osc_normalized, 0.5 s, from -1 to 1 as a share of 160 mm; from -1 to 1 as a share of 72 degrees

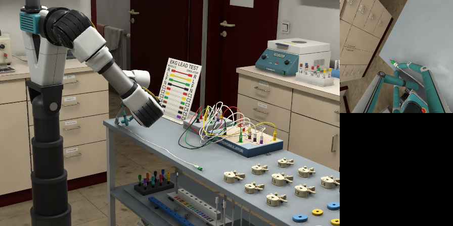R 439 154 28, 4 61 -79, -6 -79 -62, 40, tips 0 53 154, 11 6 199, -12 7 200. Base. Camera -838 -1829 763, 60 75 -28, 79 -62 2

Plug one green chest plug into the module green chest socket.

[0.003, 0.041, -0.077, 0.000, 0.000, 0.000, 0.54, 0.000, 0.000, 0.000, 0.000, 0.000, 0.000, 0.000, 0.000, 0.000, 0.000, 0.000, 0.000]
